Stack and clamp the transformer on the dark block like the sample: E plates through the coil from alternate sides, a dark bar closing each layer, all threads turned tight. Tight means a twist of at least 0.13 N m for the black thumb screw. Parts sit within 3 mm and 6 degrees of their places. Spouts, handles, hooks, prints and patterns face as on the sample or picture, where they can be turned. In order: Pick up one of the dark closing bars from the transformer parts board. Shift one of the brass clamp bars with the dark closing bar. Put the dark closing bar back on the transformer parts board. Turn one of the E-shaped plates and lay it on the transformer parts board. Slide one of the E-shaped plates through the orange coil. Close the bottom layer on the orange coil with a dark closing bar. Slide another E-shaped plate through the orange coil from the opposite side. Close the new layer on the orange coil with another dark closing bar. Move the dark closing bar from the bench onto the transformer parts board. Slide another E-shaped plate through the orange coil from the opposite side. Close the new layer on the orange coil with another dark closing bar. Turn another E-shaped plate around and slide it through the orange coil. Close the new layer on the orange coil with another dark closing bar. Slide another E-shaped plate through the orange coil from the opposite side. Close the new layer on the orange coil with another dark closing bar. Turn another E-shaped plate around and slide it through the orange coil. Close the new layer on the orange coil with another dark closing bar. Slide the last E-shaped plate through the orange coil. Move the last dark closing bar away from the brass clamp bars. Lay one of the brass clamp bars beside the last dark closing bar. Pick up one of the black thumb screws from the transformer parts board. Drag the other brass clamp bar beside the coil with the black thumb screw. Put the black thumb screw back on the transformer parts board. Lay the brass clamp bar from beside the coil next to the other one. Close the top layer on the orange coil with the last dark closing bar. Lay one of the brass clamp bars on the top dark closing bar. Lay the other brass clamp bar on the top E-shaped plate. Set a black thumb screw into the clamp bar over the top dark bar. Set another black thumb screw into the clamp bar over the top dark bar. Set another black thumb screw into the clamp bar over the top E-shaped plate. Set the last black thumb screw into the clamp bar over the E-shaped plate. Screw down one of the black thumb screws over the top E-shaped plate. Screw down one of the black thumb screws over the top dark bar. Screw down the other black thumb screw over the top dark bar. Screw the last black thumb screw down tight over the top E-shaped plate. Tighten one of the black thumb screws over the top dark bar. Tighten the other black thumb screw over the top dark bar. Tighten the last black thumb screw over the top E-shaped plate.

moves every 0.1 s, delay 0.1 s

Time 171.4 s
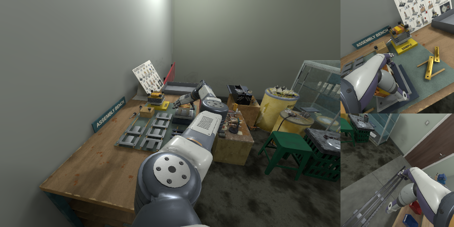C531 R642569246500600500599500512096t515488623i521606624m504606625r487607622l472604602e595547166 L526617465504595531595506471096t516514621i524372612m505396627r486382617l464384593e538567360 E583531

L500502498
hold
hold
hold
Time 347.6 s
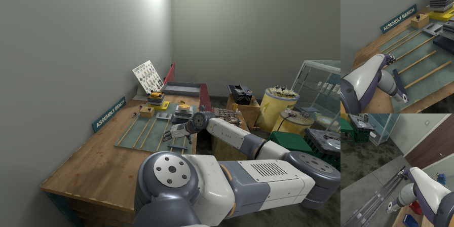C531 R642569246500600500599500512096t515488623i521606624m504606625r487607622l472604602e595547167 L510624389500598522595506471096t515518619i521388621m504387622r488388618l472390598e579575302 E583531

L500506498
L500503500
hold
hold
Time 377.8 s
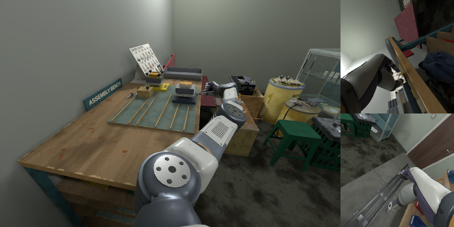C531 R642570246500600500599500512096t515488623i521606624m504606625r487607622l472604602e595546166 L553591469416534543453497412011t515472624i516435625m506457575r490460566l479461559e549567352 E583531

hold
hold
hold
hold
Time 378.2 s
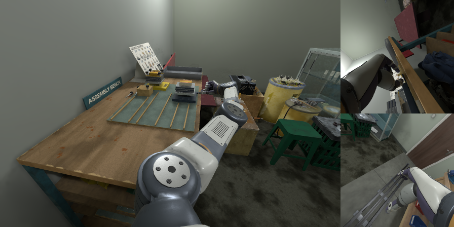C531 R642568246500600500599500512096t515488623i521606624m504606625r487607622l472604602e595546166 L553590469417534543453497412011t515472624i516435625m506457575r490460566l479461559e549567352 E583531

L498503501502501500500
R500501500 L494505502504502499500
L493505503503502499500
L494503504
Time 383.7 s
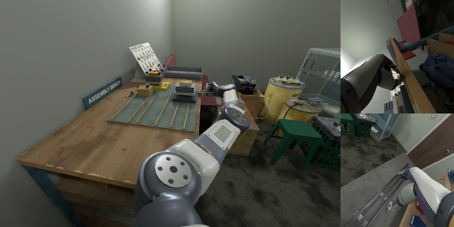C531 R642569246500600500599500512096t515488623i521606624m504606625r487607622l472604602e595547166 L553592470418533547450500413005t514467624i516439625m507456567r490459560l479459554e551571350 E583531

Lt500501500i500499500
Lt500502500i500497500
hold
hold
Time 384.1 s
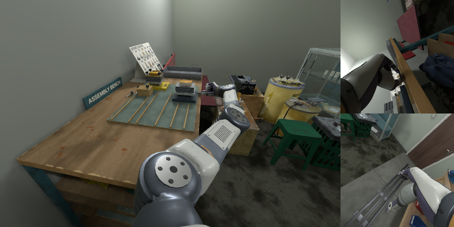C531 R642569246500600500599500512096t515488623i521606624m504606625r487607622l472604602e595547166 L553592470418533547450500413008t514469624i516437625m507456568r490459560l479459554e551571350 E583531

Lt501501500m500500502r500500502l500500502
Lt501502500i500499500m500501503l500502503
Lm500501504r500500503
Li499499500m500501503l500501503
Lr500500502
Lm499500502r500500502
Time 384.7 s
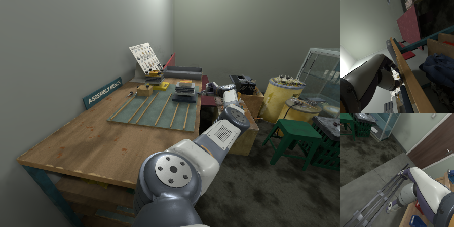C531 R642569246500600500599500512096t515488623i521606624m504606625r487607622l472604602e595547166 L553592470418533547450500413011t515472624i515435625m507457572r490459563l478461558e551571350 E583531

L501502500502500502500l500500501
L501504500504500503500
L500504500503500503500m500499501r500501501
L500503500502499502500m500499501
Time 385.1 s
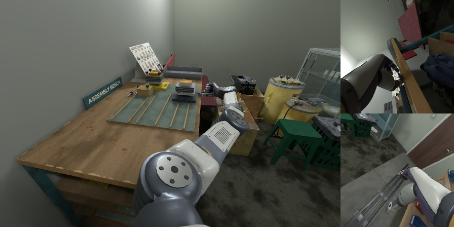C531 R642569246500600500599500512096t515488623i521606624m504606625r487607622l472604602e595547166 L554593470417529548450502413011t515472624i515434625m506457573r490459565l478461559e551572350 E583531

hold
hold
hold
Lt500496500i500504500
hold
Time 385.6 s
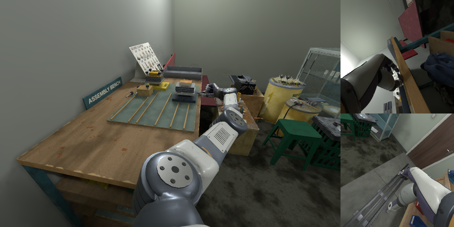C531 R642569246500600500599500512096t515488623i521606624m504606625r487607622l472604602e595547166 L554593470417527548451502413011t515472624i515434625m506457574r490460566l478461559e550573350 E583531

hold
Lt500497500i500504500
Li501504499
Lt501487496i502514495m500500498r500500498l501499499
Lt503477491i504523491m500500497r500500497l501499497
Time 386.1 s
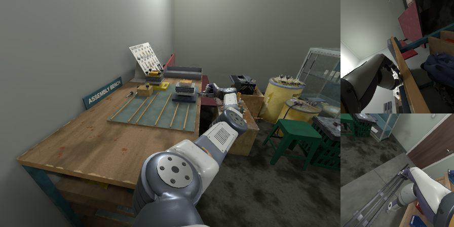C531 R642569246500600500599500512096t515488623i521606624m504606625r487607622l472604602e595547166 L553593470417527548451502413006t515469624i516439625m506456574r490460566l478461559e550573350 E583531

Lt503473488i504524489m500500497
Lt503473489i505525489m500500497r500500497
Lm500500497r500500497l500500498
Lt505476490i502526488m500500497l500500498
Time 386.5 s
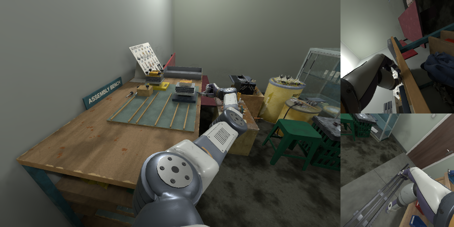C531 R642569246500600500599500512096t515488623i521606624m504606625r487607622l472604602e595547166 L553593470417527548451502413003t513466623i517439625m506456570r490460562l479460556e550573350 E583531

Lt506474490m500500497r500500497l500499498
hold
Lt501486496i502513496m500500499r500500499l500500499
Lt499500500i500501500m500500502r500500501l500501501
Lt499502500i500498500m500500502
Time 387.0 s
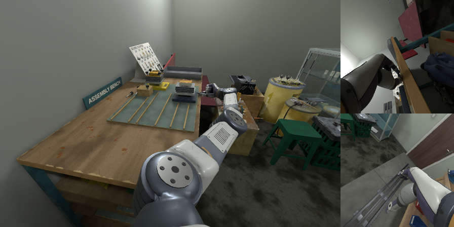C531 R642569246500600500599500512096t515488623i521606624m504606625r487607622l472604602e595547166 L554593470417527548451502413004t515467624i516440625m506456567r491460559l479459554e550573350 E583531

Lt499503500i500497500
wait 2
Lt500502500m500500501r500500502l500500501
Lm500500502r500500503l500500502
Lt501501500i500499500m500500502r500499503l500500503
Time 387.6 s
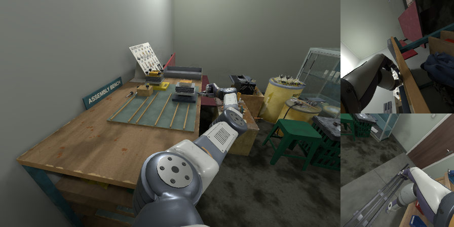C531 R642569246500600500599500512096t515488623i521606624m504606625r487607622l472604602e595547166 L553593470417527548451502413009t514470624i516436625m506456569r491460561l478460555e550573350 E583531

Lm500500502r499499503
Lm500500502r500500502
Lm500500502r500500502l501500501
Lm500500502
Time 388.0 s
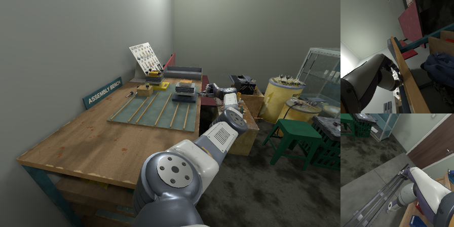C531 R642569246500600500599500512096t515488623i521606624m504606625r487607622l472604602e595547166 L553593470417527548451502413011t515471624i516435625m506456572r490460565l479460558e550573350 E583531

L499499500m500500502l500500501
L498499501
L498499501
L498499501
hold
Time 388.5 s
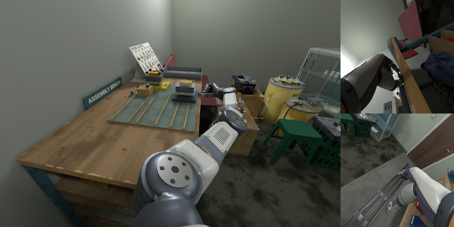C531 R642569246500600500599500512096t515488623i521606624m504606625r487607622l472604602e595547166 L553593470417527548451502413011t515471624i516435625m506456574r490459566l478460559e550573350 E583531

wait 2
Lt500495500i500504500
hold
Li500504500
Lt500500499i500501500
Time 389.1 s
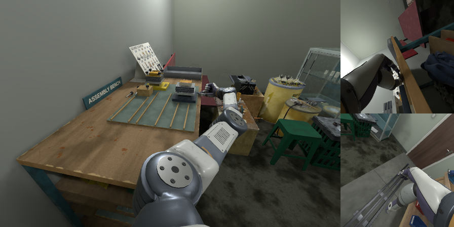C531 R642569246500600500599500512096t515488623i521606624m504606625r487607622l472604602e595547166 L553593470417527548451502413007t515468624i516437625m506456574r490459566l478460559e550573350 E583531

Lt501490497i501511497m500500499r500500499l501500499
Lt502480493i503520492m500500497r500500497l501500498
Lt503473489i505527488
Li505525488m500500497r500500497l501500497
Lt503473489i505525489m500500497r500500497
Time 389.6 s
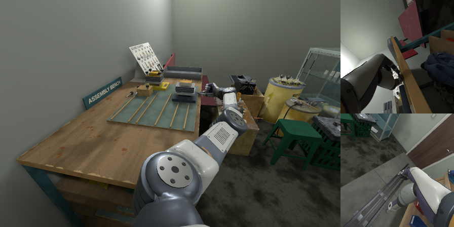C531 R642569246500600500599500512096t515488623i521606624m504606625r487607622l472604602e595547166 L553593470417527548451502413004t515467624i516440625m507456571r490459563l479460557e550573350 E583531

Lm500500497l500500498
Lm500500497r500500497l500500498
hold
Lm500500497r499500497l500499498
L500499500
L500497499
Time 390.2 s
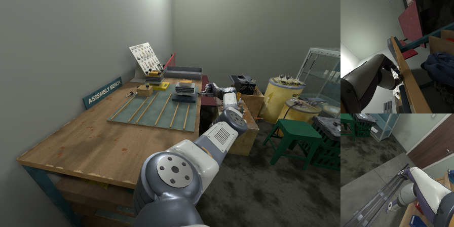C531 R642569246500600500599500512096t515488623i521606624m504606625r487607622l472604602e595547166 L553593470417527548451502413004t515467624i516440625m507456567r490460559l479460554e550573350 E583531

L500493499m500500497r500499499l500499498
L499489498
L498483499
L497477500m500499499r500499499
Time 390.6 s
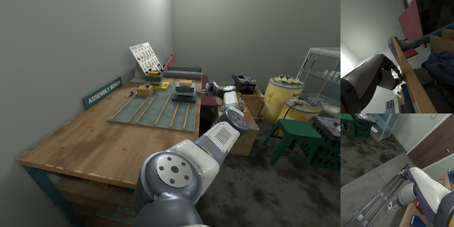C531 R642569246500600500599500512096t515488623i521606624m504606625r487607622l472604602e595547166 L552590470417528548451502413004t515467624i516440625m507456564r490459557l478459551e552573349 E583531

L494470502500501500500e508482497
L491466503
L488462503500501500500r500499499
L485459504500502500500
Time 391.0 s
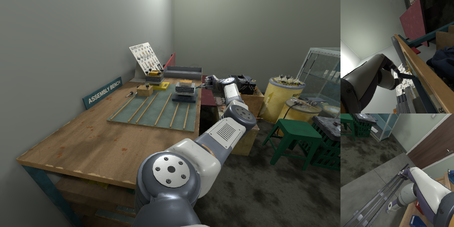C531 R642569246500600500599500512096t515488623i521606624m504606625r487607622l472604602e595547166 L550578470417528548450502413004t515467624i516440625m507455563r490458556l478459551e554566348 E583531

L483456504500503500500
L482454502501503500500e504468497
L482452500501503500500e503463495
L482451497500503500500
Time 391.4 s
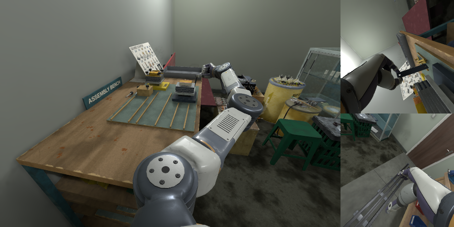C531 R642569246500600500599500512096t515488623i521606624m504606625r487607622l472604602e595547166 L543560472419528551447502415004t515467624i516440625m507455563r490457556l478459551e556554347 E583531

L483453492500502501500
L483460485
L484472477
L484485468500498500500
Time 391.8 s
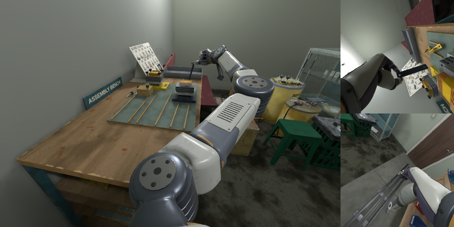C531 R642569246500600500599500512096t515488623i521606624m504606625r487607622l472604602e595547166 L536541469420528554445502417004t515467624i516440625m507455563r490457556l478459551e558539343 E583531

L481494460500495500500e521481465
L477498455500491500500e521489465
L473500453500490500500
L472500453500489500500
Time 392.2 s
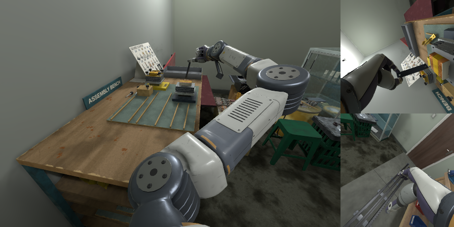C531 R642569246500600500599500512096t515488623i521606624m504606625r487607622l472604602e595547166 L528537453417528549450502414004t515467624i516440625m507455563r490457556l478459551e566530329 E583531

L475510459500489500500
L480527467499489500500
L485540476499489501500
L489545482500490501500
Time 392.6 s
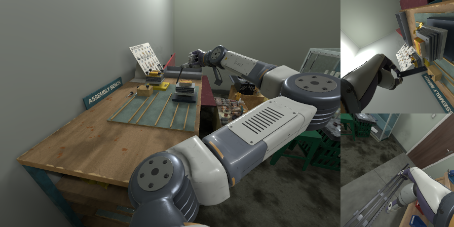C531 R642569246500600500599500512096t515488623i521606624m504606625r487607622l472604602e595547167 L517542436411528536463502407004t515467624i516440625m507455563r490457556l478459551e573534318 E583531

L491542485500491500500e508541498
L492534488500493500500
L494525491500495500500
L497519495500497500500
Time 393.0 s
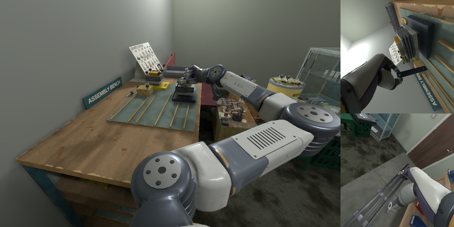C531 R642569246500600500599500512096t515488623i521606624m504606625r487607622l472604602e595547166 L512559428407527525474502403004t515467624i516440625m507455563r490457556l478459551e577550316 E583531

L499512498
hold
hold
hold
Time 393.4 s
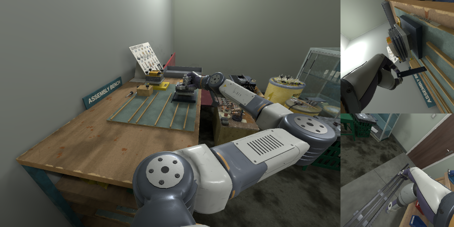C531 R642569246500600500599500512096t515488623i521606624m504606625r487607622l472604602e595547166 L512564427407527523477502403004t515467624i516440625m507455563r490457556l478459551e577556315 E583531

L500500500
L500501500
L501505500
L503510499
